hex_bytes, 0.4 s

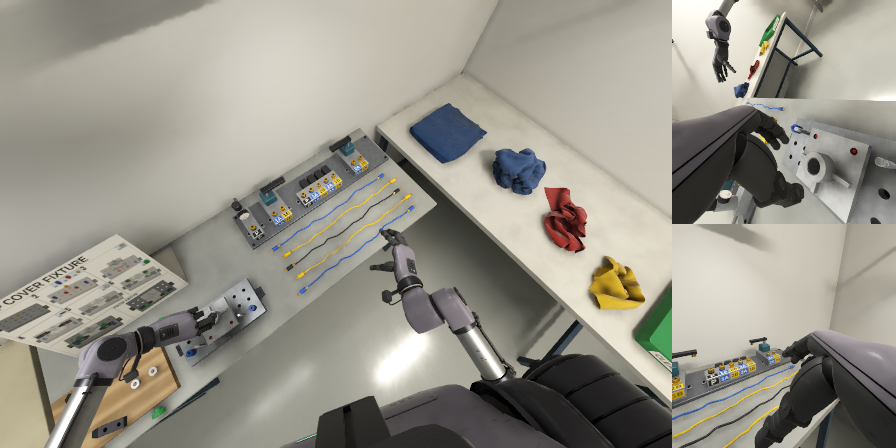R 133 675 176, -48 75 45, 32 -33 89, 96, tips 15 -12 123, 26 105 124, 5 106 125, -16 106 122, -40 102 103. L -430 770 -27, -4 94 33, -99 0 -14, 58, tips 15 -10 124, 24 -83 125, 5 -84 125, -11 -40 66, -27 -37 60. Base. Camera 1765, 0 93 36, 100 0 0

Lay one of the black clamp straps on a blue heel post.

80080080080080080000080080080080080080080080080080080080080080080080080080080080080064C8008008008008008008008008008008008008008008007FF9327FF
